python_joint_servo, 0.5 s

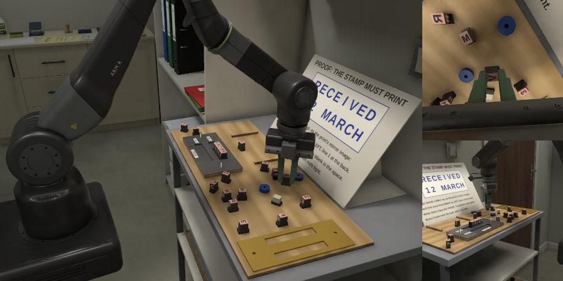R joints 4 47 81 0 52 -54, 590 -107 54, 0 0 -100, 76 -65 0, 17. Torso joints 485. Base. Camera 108 -727 554, 36 81 -46, 91 -41 0
arm.servo_j([0.076, 0.814, 1.409, -0.006, 0.915, -0.937])
arm.gripper.move(0.017)
torso.move(0.485)
base.move(0.000, 0.000, 0.000)

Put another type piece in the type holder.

arm.servo_j([-0.049, 0.724, 1.478, 0.000, 0.935, -0.207])
arm.gripper.move(0.012)
